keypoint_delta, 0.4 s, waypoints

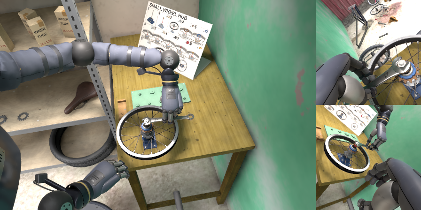R -185 705 294, 15 97 21, 56 -26 79, 40, tips 15 20 124, 21 75 125, 4 74 126, -12 75 122, -27 77 109. L -15 756 553, -5 100 -2, -7 2 100, 11, tips 15 -34 125, 24 -60 125, 6 -59 125, -10 -43 56, -22 -42 51. Base. Camera 897, -5 77 63, 100 6 0

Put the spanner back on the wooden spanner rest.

R500500499498501497503499504t500499500i500500500m500500500r500499500l500500500 L501500487504500491497501512t504472488i498515495m500511495r500501500l500500500 B500500500
